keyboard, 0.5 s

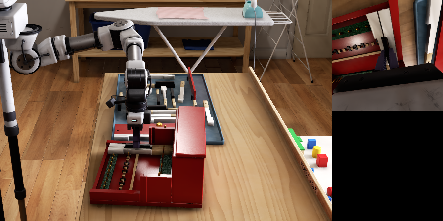R -84 787 1513, 0 100 0, 4 0 100, 10. Base. Camera 843, 1 40 91, 100 -1 0

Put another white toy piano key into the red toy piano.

> z15
